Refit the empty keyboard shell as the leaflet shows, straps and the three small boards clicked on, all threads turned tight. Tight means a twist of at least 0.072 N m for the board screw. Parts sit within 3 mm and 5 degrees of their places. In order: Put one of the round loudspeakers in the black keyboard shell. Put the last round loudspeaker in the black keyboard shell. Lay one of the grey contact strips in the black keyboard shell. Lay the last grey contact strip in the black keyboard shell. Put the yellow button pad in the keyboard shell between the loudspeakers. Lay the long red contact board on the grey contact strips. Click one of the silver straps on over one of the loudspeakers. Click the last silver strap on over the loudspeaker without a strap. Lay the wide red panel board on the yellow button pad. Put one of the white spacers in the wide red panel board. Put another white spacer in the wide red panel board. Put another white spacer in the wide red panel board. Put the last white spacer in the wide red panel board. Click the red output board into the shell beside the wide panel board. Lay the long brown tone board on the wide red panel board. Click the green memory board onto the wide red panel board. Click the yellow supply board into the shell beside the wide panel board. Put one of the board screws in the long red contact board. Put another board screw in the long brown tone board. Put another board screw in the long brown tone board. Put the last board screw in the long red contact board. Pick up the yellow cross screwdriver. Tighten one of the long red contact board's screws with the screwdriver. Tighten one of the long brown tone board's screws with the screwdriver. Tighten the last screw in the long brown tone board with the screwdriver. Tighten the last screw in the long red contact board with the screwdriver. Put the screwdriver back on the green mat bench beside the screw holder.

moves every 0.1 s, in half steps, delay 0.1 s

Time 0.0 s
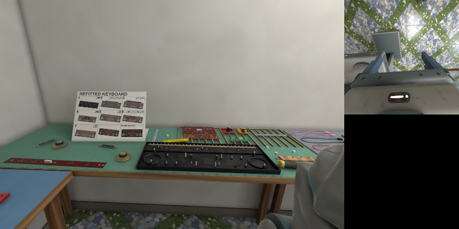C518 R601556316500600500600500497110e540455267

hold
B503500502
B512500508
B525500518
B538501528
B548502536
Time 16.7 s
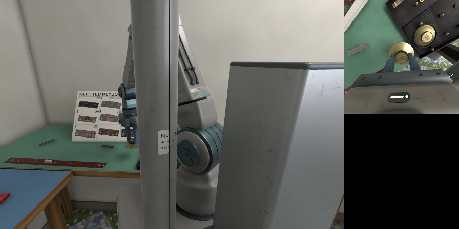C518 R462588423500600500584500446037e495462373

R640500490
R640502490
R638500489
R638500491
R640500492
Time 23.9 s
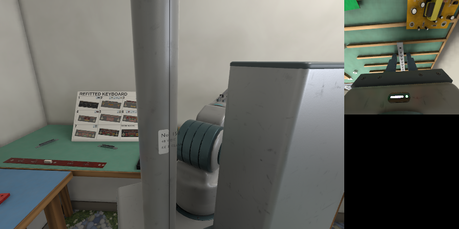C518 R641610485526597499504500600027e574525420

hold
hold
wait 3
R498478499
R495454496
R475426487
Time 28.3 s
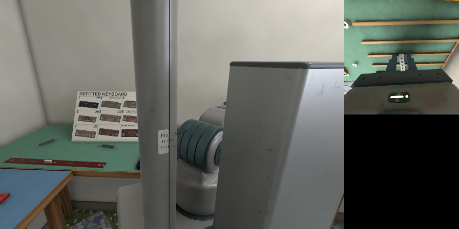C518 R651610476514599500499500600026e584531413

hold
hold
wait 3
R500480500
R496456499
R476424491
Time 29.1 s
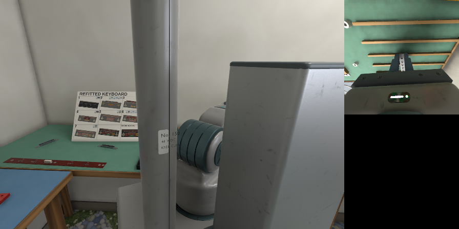C518 R651608476514599500499500600013e583528413

R449412481
R416424472500502500500
R392454463
R377480457
R372494453498502501500
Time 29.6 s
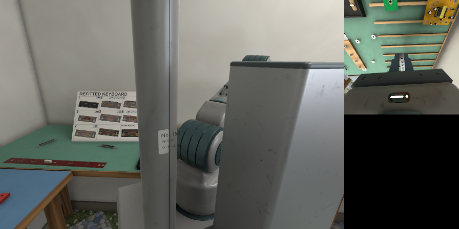C518 R633592470515599501500499600013e571497406

R372502453498504501500
R371504455
R371504455
R371502455499502502500
R371502455
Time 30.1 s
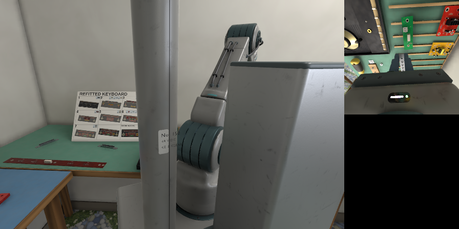C518 R601592459515599500502500600013e553478399

R371502457500504500500
R371502457
R373504456
R375506456499502502500
R377510457
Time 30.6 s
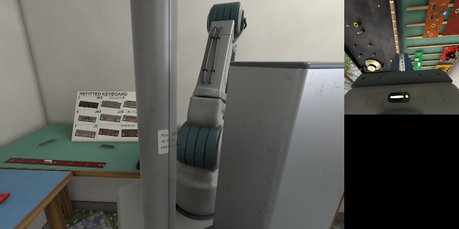C518 R569592448515599500504500600013e536468391

R384524463499502502500
R399542467500502500500
R433552479
R466550488
R489532495
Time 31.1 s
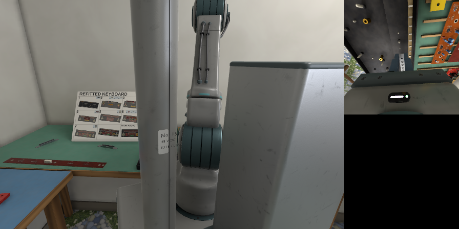C518 R545600440515599500506500600013e527468394

hold
hold
hold
hold
hold
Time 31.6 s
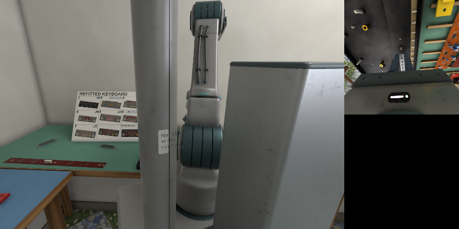C518 R544603440515599500506500600013e526469395

R499514502498500499500
R499528502496500499500
R499532502
R499522502
R500512500
hold
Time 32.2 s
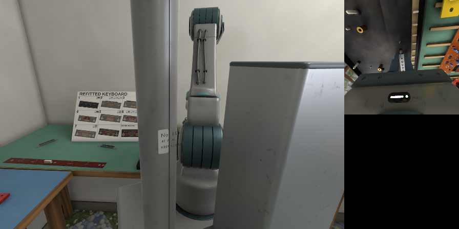C518 R544608440515599498506501600013e526472400

hold
R500504500500500500510
R500504500500500500507
hold
hold
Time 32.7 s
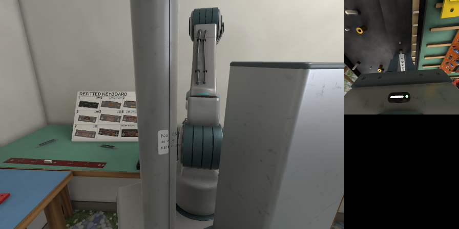C518 R544608440515599498506501600020e526472400

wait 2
R500480500e494490486
R495456503500496500500e491478466
R468432516501478498500
R437430532501458496506
R405446548499438496500
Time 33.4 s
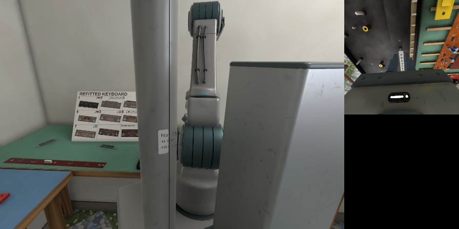C518 R540599442516599500496501600020e523467392

R386470557500426494500
R376490562502418494500
R374498564504418495500
R374500564505418497500
R374500564505418497500
